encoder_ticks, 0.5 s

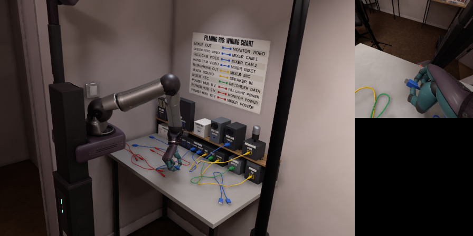R joints 45 66 37 104 110 -70 47, 382 -208 60, 19 -42 -89, -98 -2 -20, 0, tips 19 35 107, 19 54 109, 6 45 62, -10 44 55, -22 42 51. Torso joints 788. Base. Camera -594 -1186 858, 66 67 -34, 72 -69 5
2561,2802,2467,3232,3296,1254,2579,0,19,35,107,19,54,109,6,45,62,-10,44,55,-22,42,51,788,0,0,2048

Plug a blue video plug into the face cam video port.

2677,2785,2370,3335,2985,1492,2712,0,20,58,90,27,24,79,6,45,62,-11,44,55,-22,42,51,788,0,0,2048
